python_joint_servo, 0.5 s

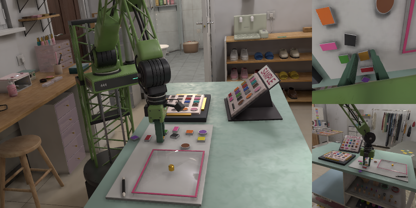R joints 6 50 91 0 38 -60, 939 -84 11, 0 0 -100, 82 -58 0, 35. Torso joints 648. Base. Camera 1817 -479 495, -86 38 -34, 43 90 -10
arm.servo_j([0.097, 0.877, 1.595, 0.005, 0.665, -1.054])
arm.gripper.move(0.035)
torso.move(0.648)
base.move(0.000, 0.000, 0.000)

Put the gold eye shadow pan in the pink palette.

arm.gripper.move(0.000)
